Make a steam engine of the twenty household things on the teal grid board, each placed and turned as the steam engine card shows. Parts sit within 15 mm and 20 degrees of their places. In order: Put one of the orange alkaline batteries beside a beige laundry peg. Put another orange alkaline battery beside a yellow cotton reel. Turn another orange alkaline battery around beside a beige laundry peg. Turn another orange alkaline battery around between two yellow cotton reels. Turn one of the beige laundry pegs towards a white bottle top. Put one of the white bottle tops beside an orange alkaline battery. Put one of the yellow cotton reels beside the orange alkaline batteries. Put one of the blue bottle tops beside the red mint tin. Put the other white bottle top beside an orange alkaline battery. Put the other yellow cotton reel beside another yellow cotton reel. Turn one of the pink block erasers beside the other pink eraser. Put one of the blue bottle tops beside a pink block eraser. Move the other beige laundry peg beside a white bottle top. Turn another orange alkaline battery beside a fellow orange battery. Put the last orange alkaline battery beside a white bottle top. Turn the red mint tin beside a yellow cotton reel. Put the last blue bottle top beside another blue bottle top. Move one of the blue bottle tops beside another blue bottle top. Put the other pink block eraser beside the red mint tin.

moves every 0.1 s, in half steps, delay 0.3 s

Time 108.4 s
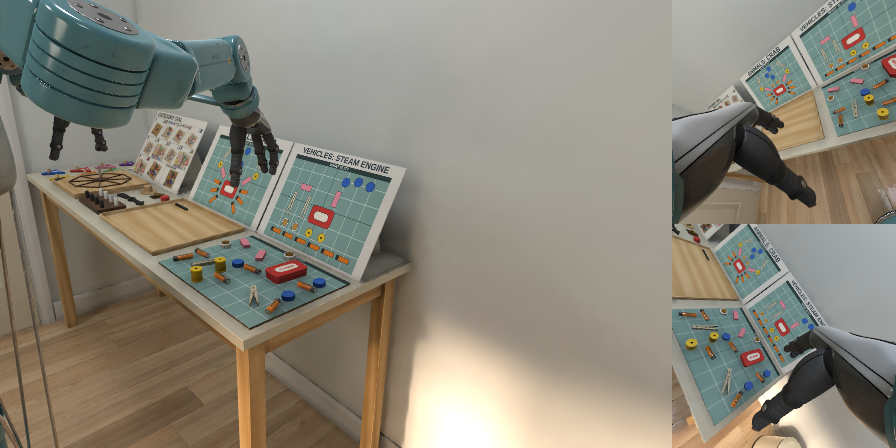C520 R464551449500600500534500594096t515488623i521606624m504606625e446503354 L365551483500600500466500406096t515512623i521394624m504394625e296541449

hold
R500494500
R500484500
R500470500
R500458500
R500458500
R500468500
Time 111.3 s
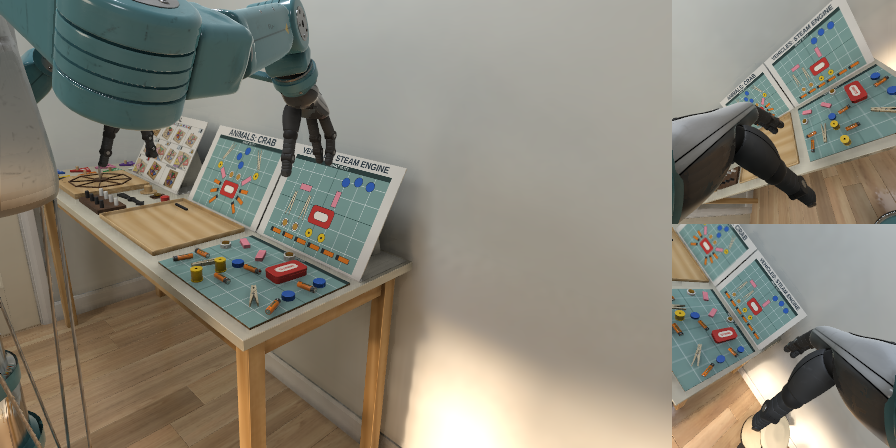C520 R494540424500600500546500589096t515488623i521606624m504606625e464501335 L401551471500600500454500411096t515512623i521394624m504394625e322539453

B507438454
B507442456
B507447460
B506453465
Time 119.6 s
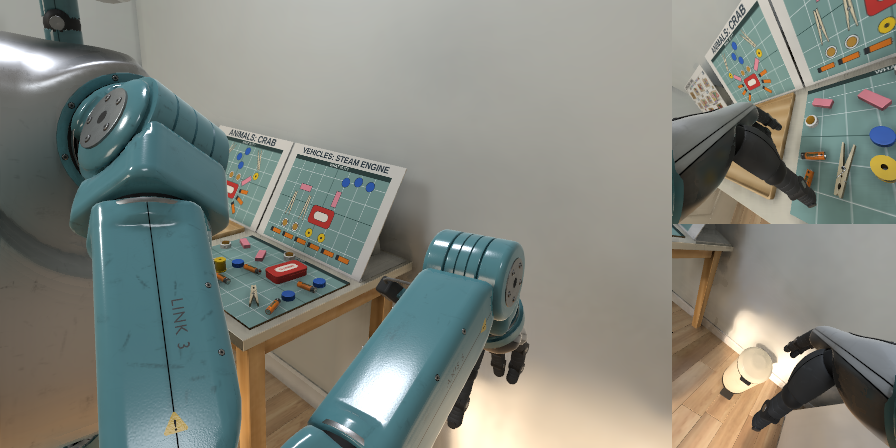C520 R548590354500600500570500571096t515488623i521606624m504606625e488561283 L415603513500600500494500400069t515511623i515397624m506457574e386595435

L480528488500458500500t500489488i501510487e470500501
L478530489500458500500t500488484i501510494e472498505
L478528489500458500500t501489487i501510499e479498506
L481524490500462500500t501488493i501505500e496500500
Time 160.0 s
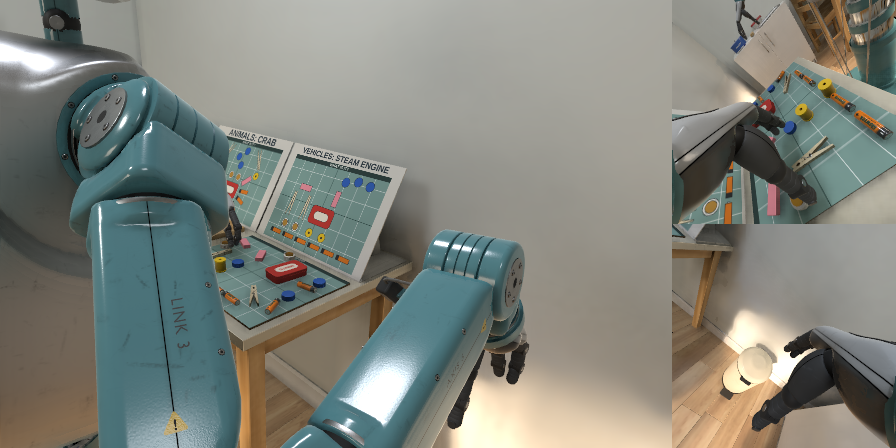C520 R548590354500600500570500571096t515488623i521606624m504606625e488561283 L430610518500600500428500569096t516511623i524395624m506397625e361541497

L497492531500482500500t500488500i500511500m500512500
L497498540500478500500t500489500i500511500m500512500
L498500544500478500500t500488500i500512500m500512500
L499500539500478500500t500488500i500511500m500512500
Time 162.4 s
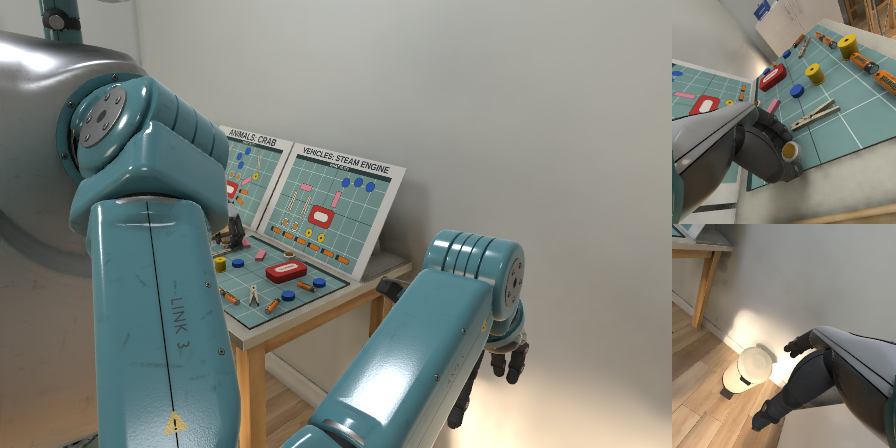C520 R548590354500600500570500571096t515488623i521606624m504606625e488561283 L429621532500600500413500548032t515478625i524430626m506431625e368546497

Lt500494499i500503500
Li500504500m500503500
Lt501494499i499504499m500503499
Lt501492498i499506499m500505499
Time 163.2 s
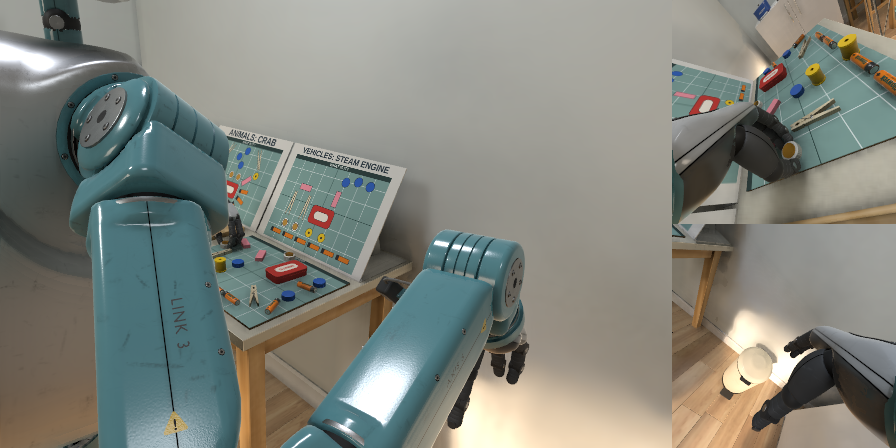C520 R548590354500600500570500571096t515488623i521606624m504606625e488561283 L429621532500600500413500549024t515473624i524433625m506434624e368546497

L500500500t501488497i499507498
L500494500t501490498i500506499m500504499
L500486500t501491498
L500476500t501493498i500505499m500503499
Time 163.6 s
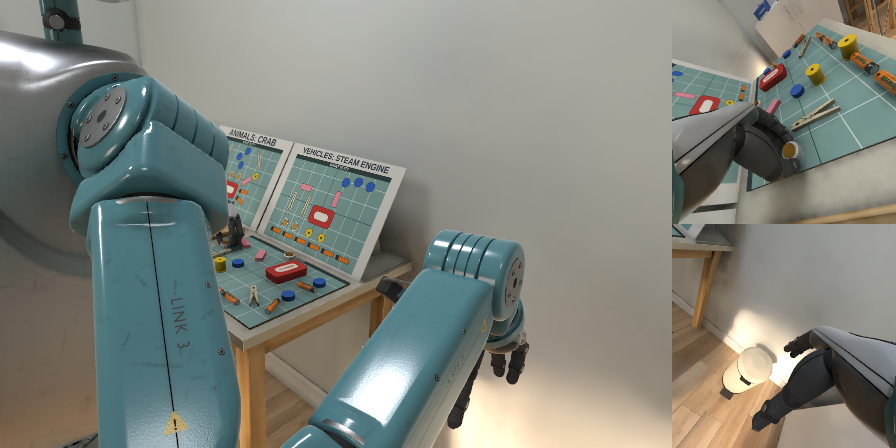C520 R548590354500600500570500571096t515488623i521606624m504606625e488561283 L429621532500600500413500549023t515473624i523434625m506435624e368546497

L500468500t501494499i499504499
L500464500t501495499m500502500
L499464496t501495499i499503499
L493466481
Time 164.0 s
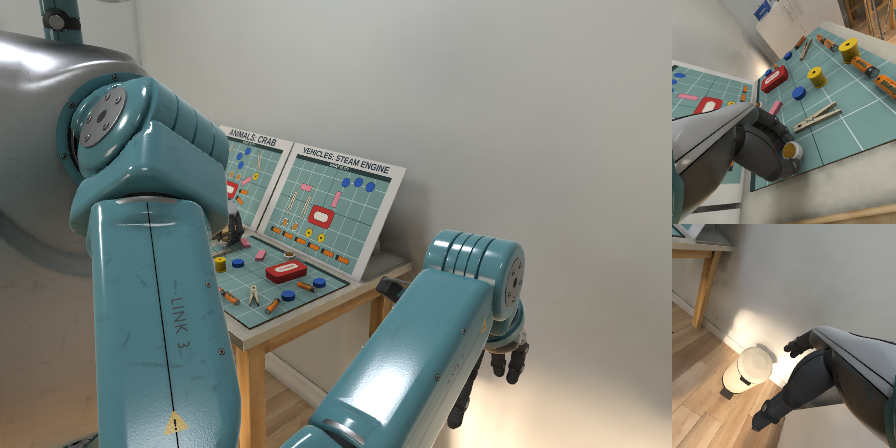C520 R548590354500600500570500571096t515488623i521606624m504606625e488561283 L429618532500600500413500548023t515473624i524434625m507435625e366544497

L485472463t501495499
L472486436
L463496413
L459506402
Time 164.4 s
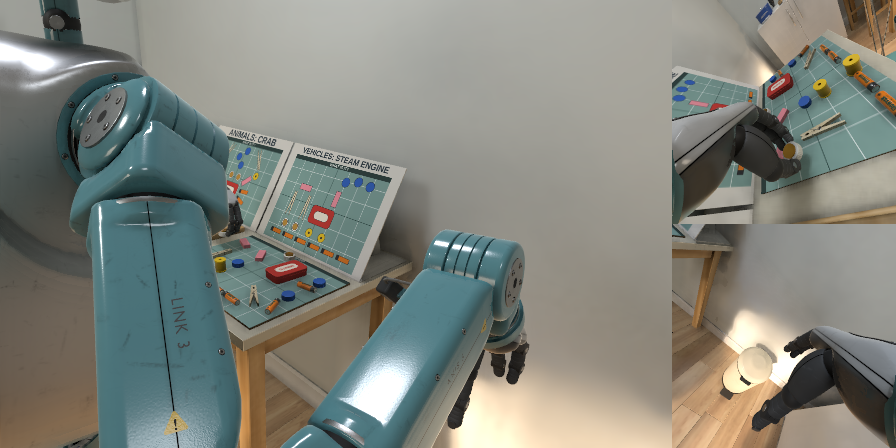C520 R548590354500600500570500571096t515488623i521606624m504606625e488561283 L429611531500600500413500549024t515474624i524434625m507435625e362541497

L460512406t501494499
L469514428t501493499
L481514454
L491508478m500503499
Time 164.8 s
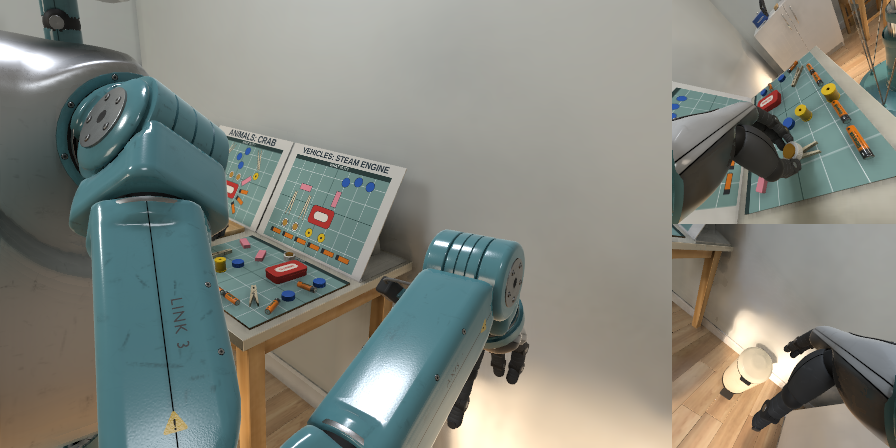C520 R548590354500600500570500571096t515488623i521606624m504606625e488561283 L421609513500600501412500548024t515474624i524434625m507435625e346535493

L497502493t500495499
Lt500496499m500502499
hold
L500504500t500497499
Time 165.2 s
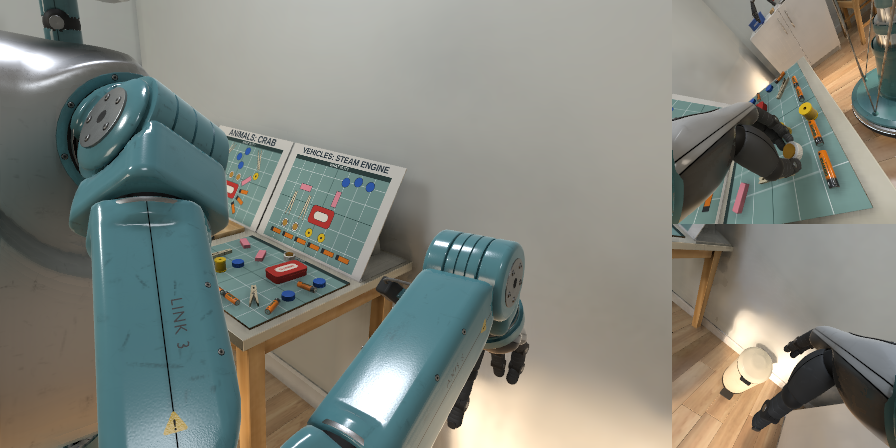C520 R548590354500600500570500571096t515488623i521606624m504606625e488561283 L417611502500600500412500548024t516473624i524433625m507435625e339532490

L500518500t501495499i500503500
L500530500t501494499e511506506
L501534502t501491498i499504499m499503499
L501532502t501492499
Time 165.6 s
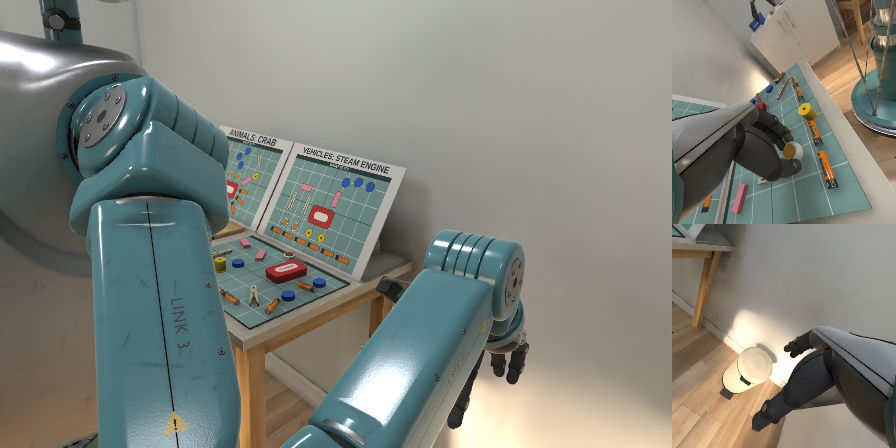C520 R548590354500600500570500571096t515488623i521606624m504606625e488561283 L417612502500600500413500549024t515474624i524434625m507435625e339533490

L500526500t500494499
L500516500t500496499i500503499m500502499
L498508501t500499500i500501500m501500500
L500504500t500501500i500499500m500499500
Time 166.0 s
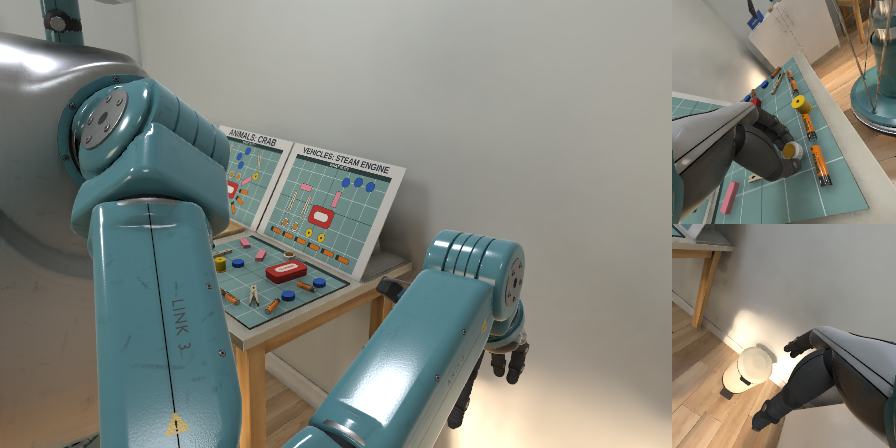C520 R548590354500600500570500571096t515488623i521606624m504606625e488561283 L417619502500600500413500549024t516474624i524434625m506435625e342535491

L500502500t500501500i500498500m500498500
Lt500502500i500498500m500497500
Lt500502500i500497500m500497500
Lt500505500i500495500m500494500
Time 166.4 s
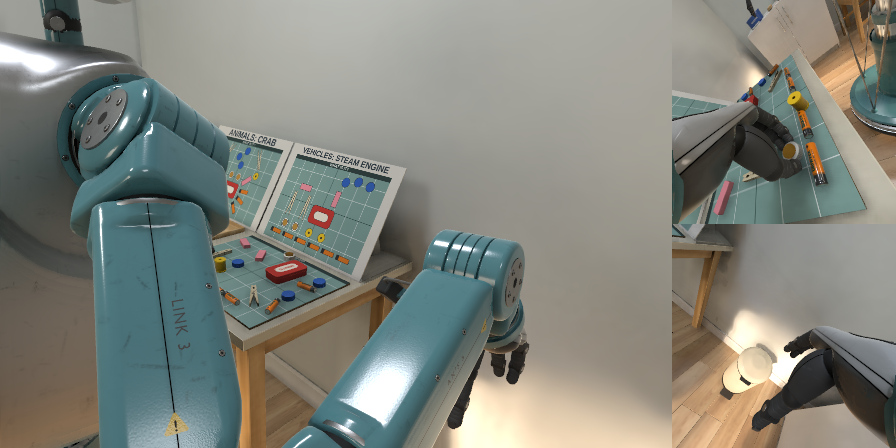C520 R548590354500600500570500571096t515488623i521606624m504606625e488561283 L417621502500600500413500548026t515475625i524433625m506435625e342536491

Lt500506500
Lt500506500
L500498500
L500486500t500503500
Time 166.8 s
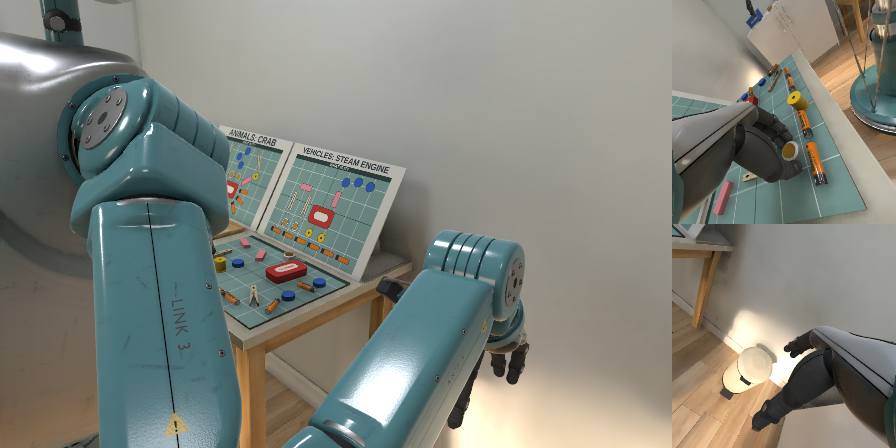C520 R548590354500600500570500571096t515488623i521606624m504606625e488561283 L417621502500600500413500548033t515477624i524429625m506430625e342536491

L500472500t500499500
L500460500t500498500
L507456497500496500500t500499500i500498500m500498500
L538460487500484500500
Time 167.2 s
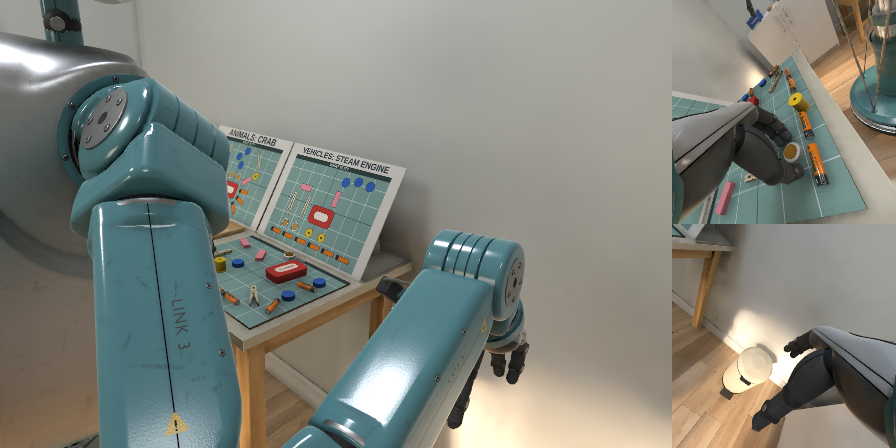C520 R548590354500600500570500571096t515488623i521606624m504606625e488561283 L417619502500600500413500549039t515482624i524427625m506428625e342535491

L568466475500472500500i500499500
L582478469500466500500
L576488470500468500500
L546494481499480498500
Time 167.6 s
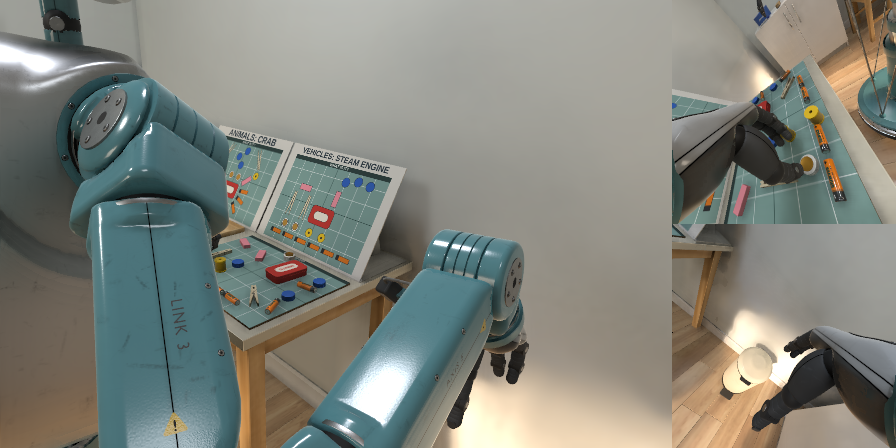C520 R548590354500600500570500571096t515488623i521606624m504606625e488561283 L422610500500600500409500541040t515481624i524425625m506426625e340532490

hold
hold
L500500500
L500504500
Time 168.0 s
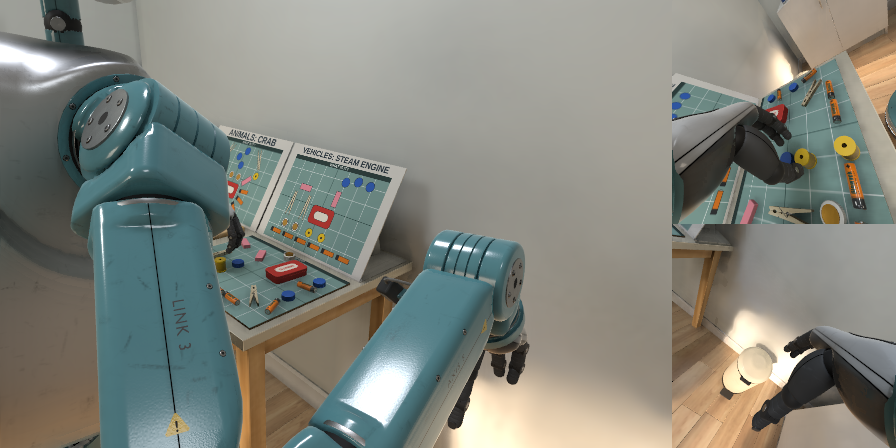C520 R549590354500600500570500571096t515488623i521606624m504606625e488561283 L435608495500600500403500524040t515481624i524425625m506426625e346535493

L500520500
L499536498
L500544500
L500540500
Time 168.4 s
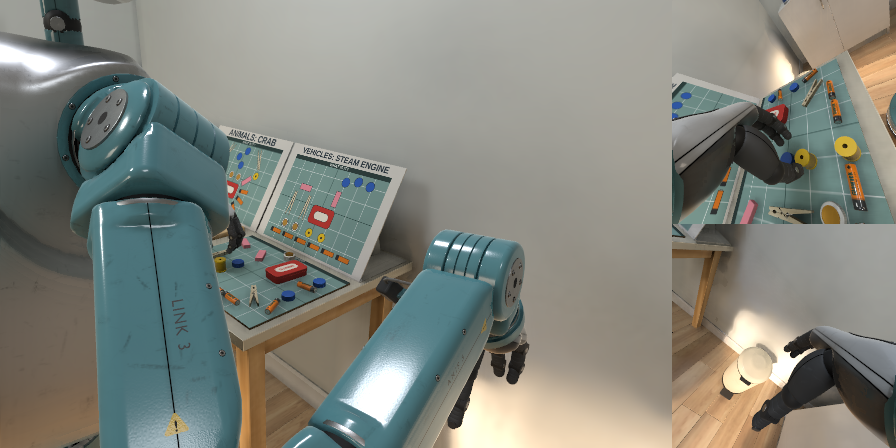C520 R548590354500600500570500571096t515488623i521606624m504606625e488561283 L435608495500600500403500524040t515481624i524425625m506426625e346535493

L500530500
L498518501t500496500i500503500m500503500
L498510501t500495500i500509500m500508500
L500506500t500495500i500505500m500509500
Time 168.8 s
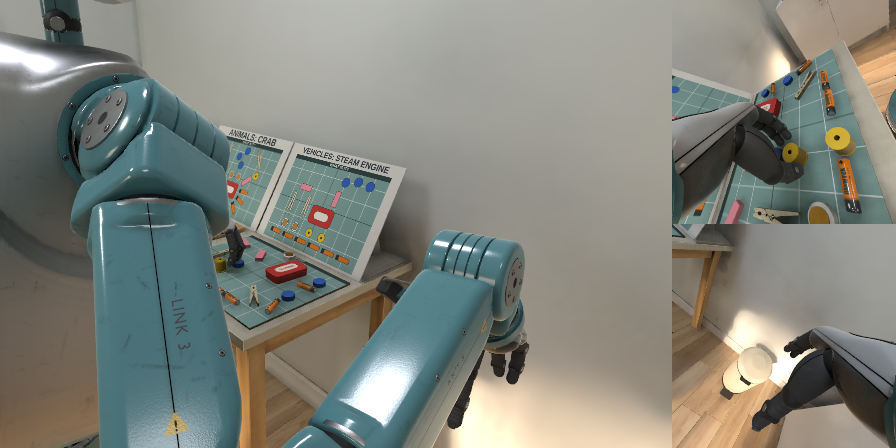C520 R548590354500600500570500571096t515488623i521606624m504606625e488561283 L435617495500600500403500524040t515481624i524425625m506426625e348538493

Lt500496500i500505500m500504500
Lt500496500i500504500m500503500
Lt500496500
Lt500499500i500501500m500501500
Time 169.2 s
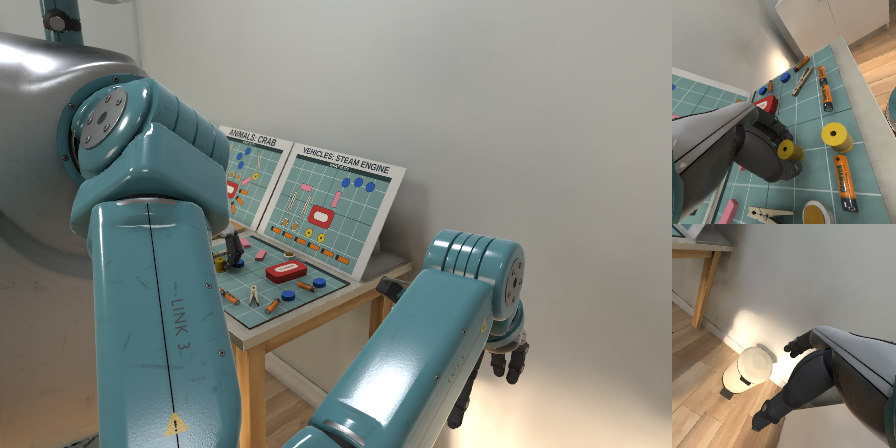C520 R548590354500600500570500571096t515488623i521606624m504606625e488561283 L435619495500600500403500524028t516476624i524432625m506433625e348540493

Lt500492498i499504499m500504499
Lt501485496i499508498m500507498
L500498500t500492498i499504499m500503499
L500492500i499504498
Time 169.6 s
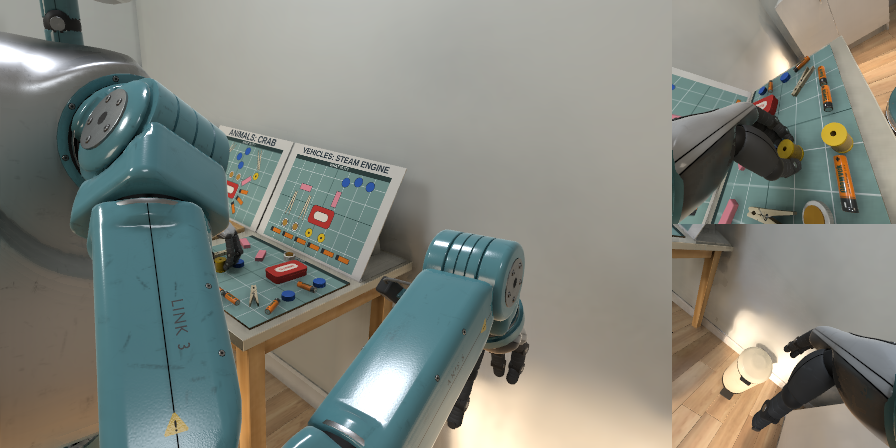C520 R548590354500600500570500571096t515488623i521606624m504606625e488561283 L435619495500600500403500524024t516474625i524434626m506435625e348540493

L500484500m500502499
L500476500
L500470500t501493498i500505499m500503499
L500466500t501491498m500504499
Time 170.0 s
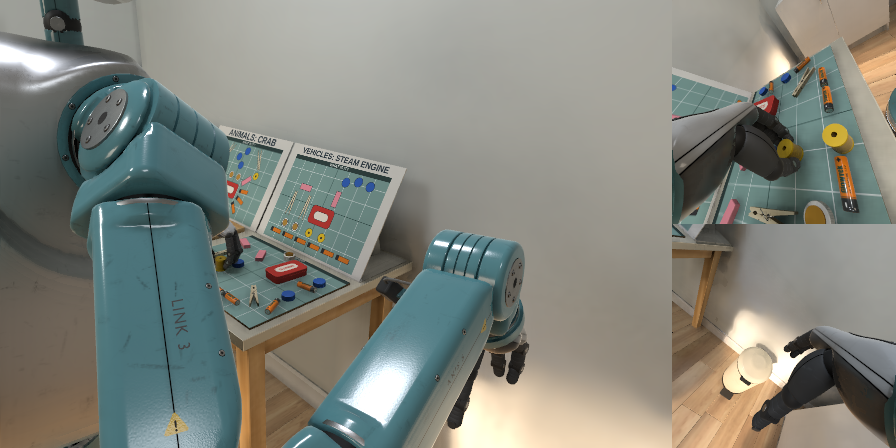C520 R548590354500600500570500571096t515488623i521606624m504606625e488561283 L435618495500600500403500524021t515472624i524435625m506436625e348539493

L503464497t501490497i499506499
L507466486t501489497i499507498m500505498
L514472471e506488504
L527484448
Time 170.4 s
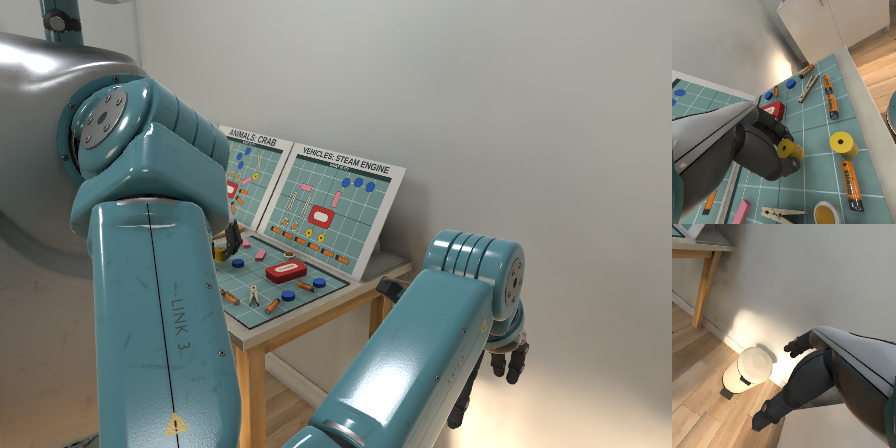C520 R548590354500600500570500571096t515488623i521606624m504606625e488561283 L435611495500600500403500524021t515472624i524435625m506436625e347537493

L537496431i499507499
L539508424
L538512429
L530512445
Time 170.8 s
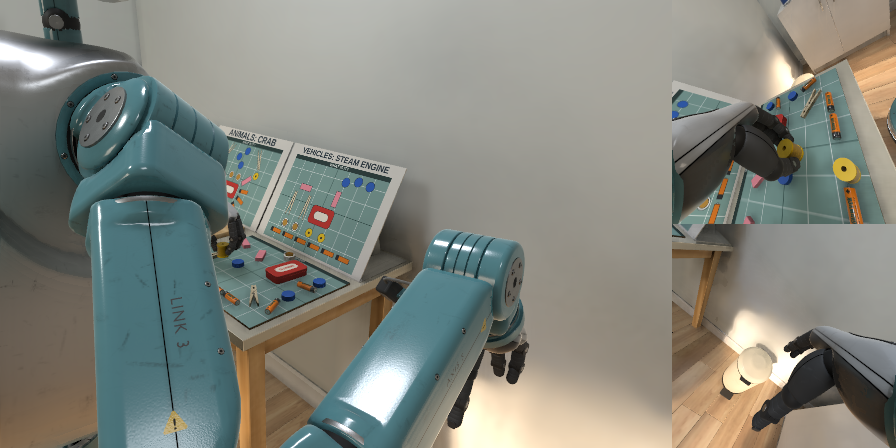C520 R548590354500600500570500571096t515488623i521606624m504606625e488561283 L438606489500600500403500524020t515471624i524435625m506437624e348535494

L518512465
L509508484t501491498i499506498m500504499
L502502495t501492498
Li499505498m500503499
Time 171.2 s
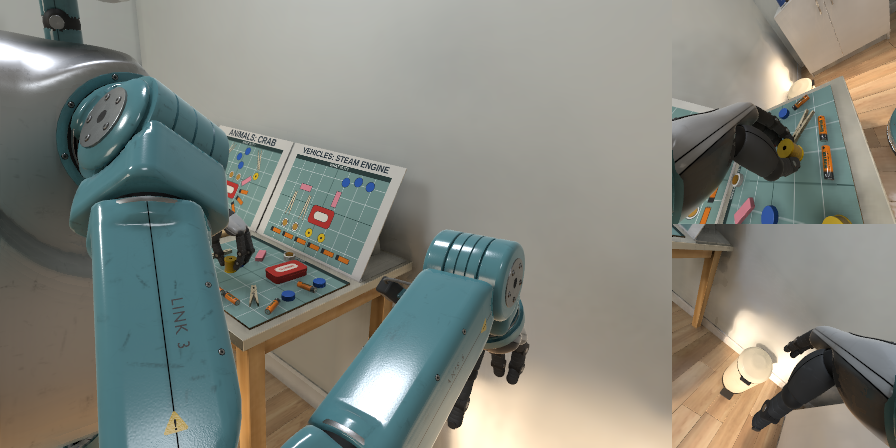C520 R548590354500600500570500571096t515488623i521606624m504606625e488561283 L446609474500600500403500524020t515471624i524435626m506437624e355541495

L500500500t501493499
L500504500i499504499
L500516500t501492498i499505499
L499530498
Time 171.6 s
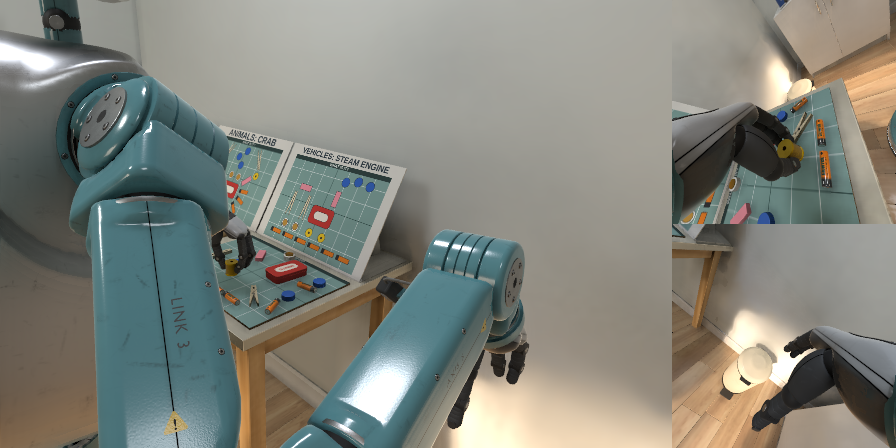C520 R548590354500600500570500571096t515488623i521606624m504606625e488561283 L447609472500600500403500524020t515472624i524435625m506437625e356542495

L499536498
L500534500t501493498i499504499
L500524500m500502499
L501516502t500495499i499503499
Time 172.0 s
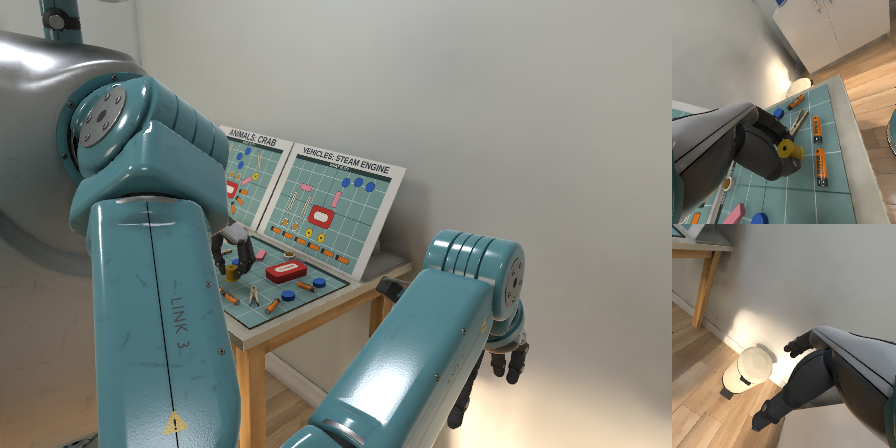C520 R548590354500600500570500571096t515488623i521606624m504606625e488561283 L447614472500600500403500524020t516472624i524435625m506437625e357544495

L500510500t500499500i500501500m500501500
Lt500501500i500499500m500499500
Lt500501500m500498500
Lt500502500i500498500m500498500
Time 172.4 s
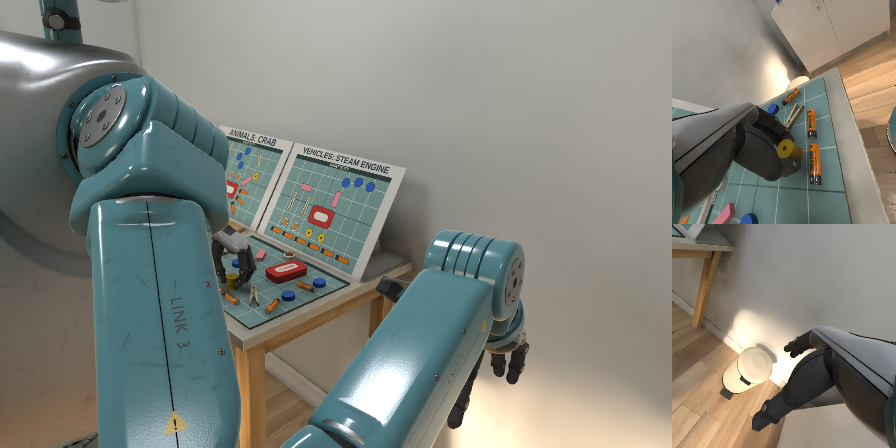C520 R548590354500600500570500571096t515488623i521606624m504606625e488561283 L447619472500600500403500524021t516472624i524435625m506437624e358546494

Lt500502500i500497500m500497500
Lt500504500i500495500m500494500
hold
Li500497500
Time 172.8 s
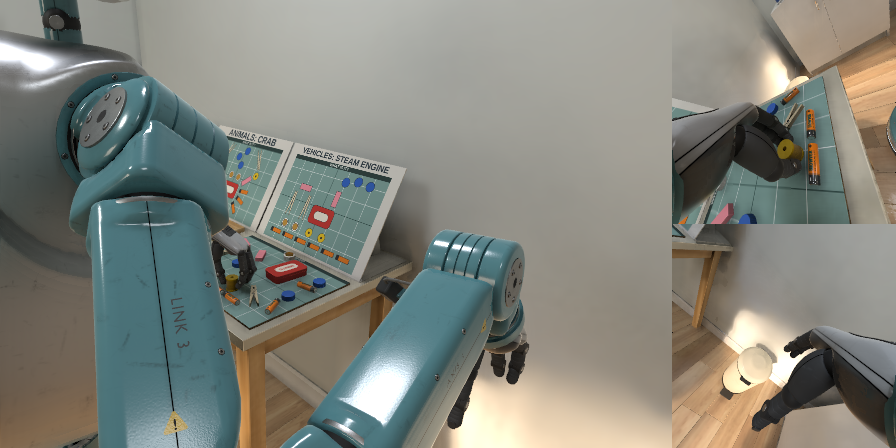C520 R548590354500600500570500571096t515488623i521606624m504606625e488561283 L447619472500600500403500524025t516474624i524433625m506435625e358547494

L500498500m500498501
L500486500
L500474500
L500470500
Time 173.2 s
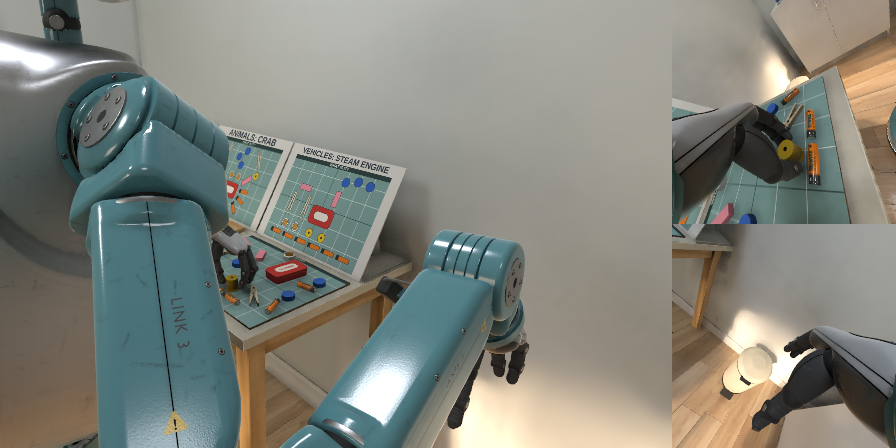C520 R548590354500600500570500571096t515488623i521606624m504606625e488561283 L447619472500600500403500524033t515478624i524429625m507429625e358547494

L505470502t500503500i500497500m500497500
L526468505500496500500t500504500i500496500m500496500
L553470509500492500500
L584482516501488502500e574512513
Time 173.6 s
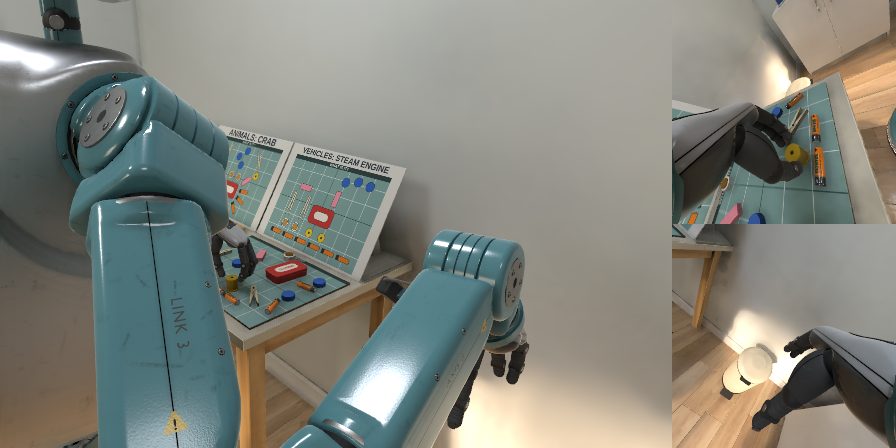C520 R548590354500600500570500571096t515488623i521606624m504606625e488561283 L447614472500600500403500524034t515478624i524428625m507428626e357545494

L604494519501484502500
L613500519500482500500
L614500521499482498500
L614500521501482497500
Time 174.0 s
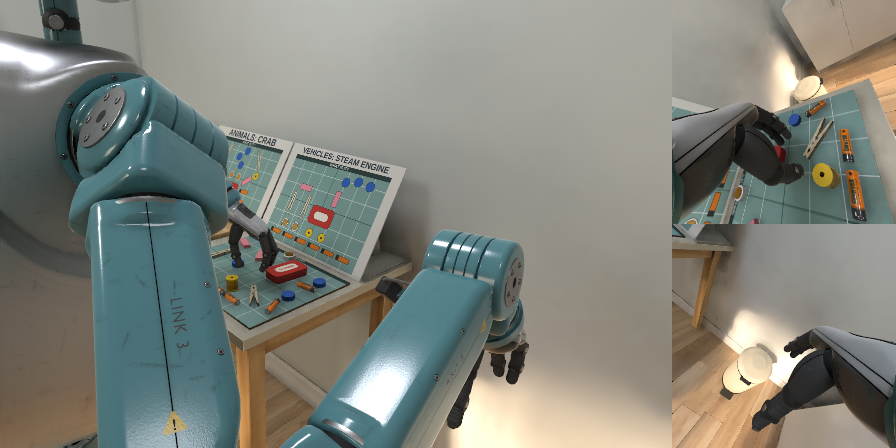C520 R548590354500600500570500571096t515488623i521606624m504606625e488561283 L461609475500600500402500517042t515481624i524424625m507424626e366546497

L609500519502484499500
L590500516502486499500
L563500512502490499500
L531500507
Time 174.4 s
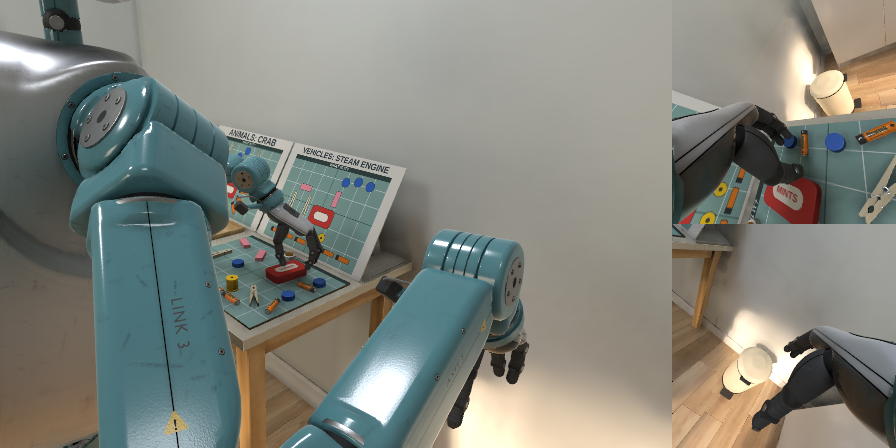C520 R548590354500600500570500571096t515488623i521606624m504606625e488561283 L485609479500600499400500504042t515482624i524424625m507424626e388551495

hold
hold
hold
hold
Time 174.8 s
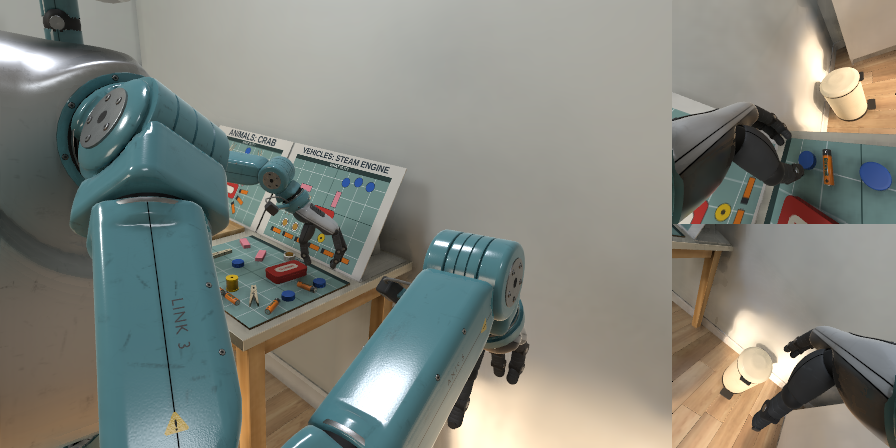C520 R548590354500600500570500571096t515488623i521606624m504606625e488561283 L496609481499600500400499499042t515482624i524424625m507424626e401551492

L500504500
L500520500e499502498
L498538501e502510495
L498546501e501518491
L500546500e502520488
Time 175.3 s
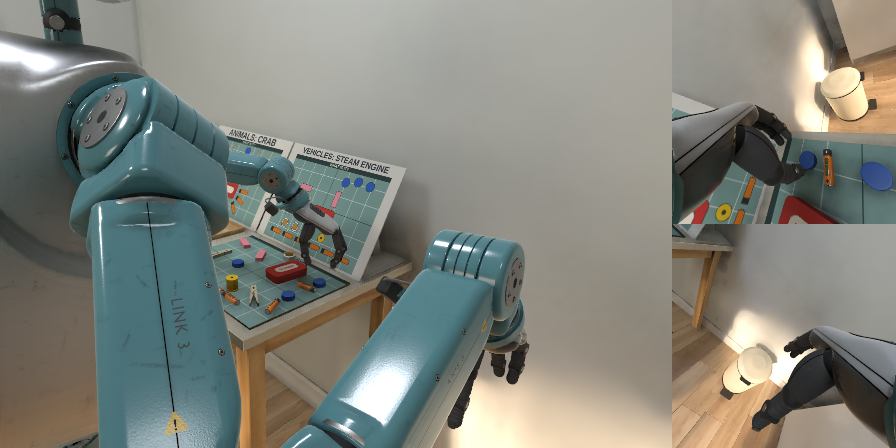C520 R548590354500600500570500571096t515488623i521606624m504606625e488561283 L496609481500600500400500499042t515482624i524424625m507424626e401552492

L500536500e503514490
L500522500t500497500i500503500m500503500
L500512500t500494500i500505500m500506500
Li500505500
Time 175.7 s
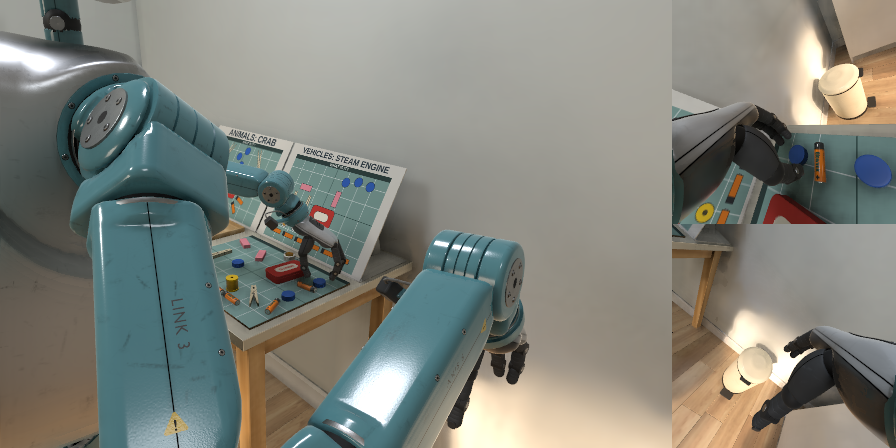C520 R548590354500600500570500571096t515488623i521606624m504606625e488561283 L496618482500600500400500499042t515482624i524424625m507424626e402555490

Li500505500m500506500
Lt500497500i500505500m500506500
Lt500497500i500504500
Lt500499500i500501500m500501499
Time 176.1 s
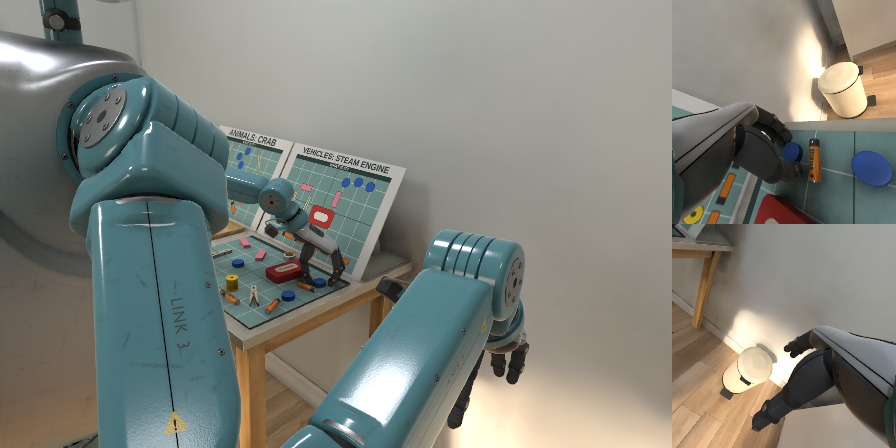C520 R548590354500600500570500571096t515488623i521606624m504606625e488561283 L496621482500600500400500499033t515477624i524429626m507428626e402556489

Lt500491498i499505499m500505498
Lt501482495i498510497m499509496
Lt502479494i498512497m499510497
L500496500t502483495m499508497
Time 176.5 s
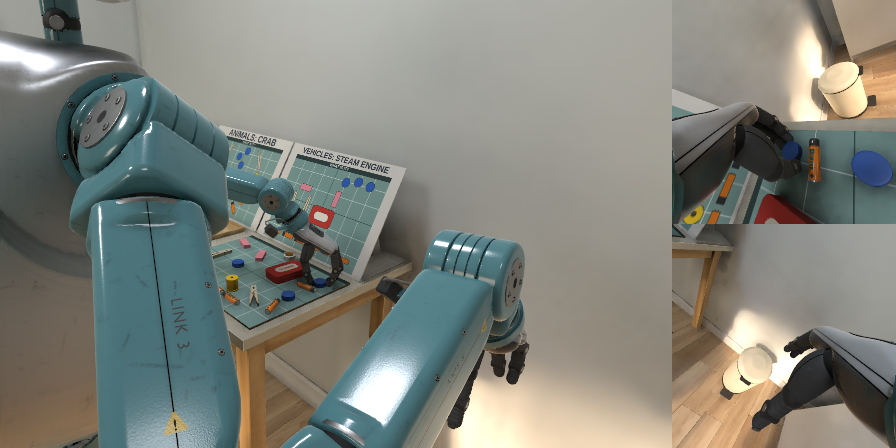C520 R548590354500600500570500571096t515488623i521606624m504606625e488561283 L496621482500600500400500499027t515475624i524432626m507433626e402556489

L500486500t502484496
L500476500t501486496i499509497m500506498
L500470500t501488497i499507498m500505499
L500466500t501491497i499506498m501504499
